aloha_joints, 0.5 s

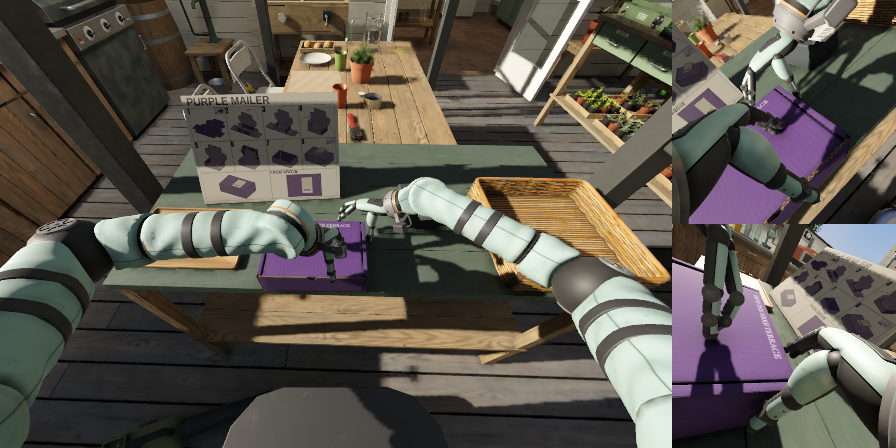R joints 54 40 -52 82 103 -50 -1, 534 -49 61, -14 34 -93, 62 76 19, 81, tips 12 -10 103, 18 86 105, 4 89 105. L joints 66 41 -69 117 69 -82 109, 417 -4 97, -22 -27 -94, -96 23 17, 81, tips 13 7 104, 18 -87 105, 4 -87 105. Torso joints 257. Base. Head 0 45. Camera 131 -1 578, 63 0 -78, 0 -100 0
[1.156, 0.716, -1.210, 2.042, 1.201, -1.430, 1.894, 1.00, 0.013, 0.007, 0.104, 0.018, -0.087, 0.105, 0.004, -0.087, 0.105, 0.940, 0.694, -0.912, 1.432, 1.796, -0.865, -0.025, 1.00, 0.012, -0.010, 0.103, 0.018, 0.086, 0.105, 0.004, 0.089, 0.105, 0.257, 0.000, 0.000, 0.000, -0.001, 0.780]

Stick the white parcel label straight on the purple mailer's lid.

[1.192, 0.852, -1.134, 2.069, 1.350, -1.314, 1.512, 0.74, 0.013, -0.006, 0.104, 0.018, -0.083, 0.106, 0.003, -0.076, 0.105, 0.969, 0.886, -0.878, 1.661, 1.644, -0.824, 0.244, 0.60, 0.012, 0.006, 0.104, 0.018, 0.064, 0.106, 0.004, 0.066, 0.105, 0.257, 0.000, 0.000, 0.000, 0.001, 0.779]
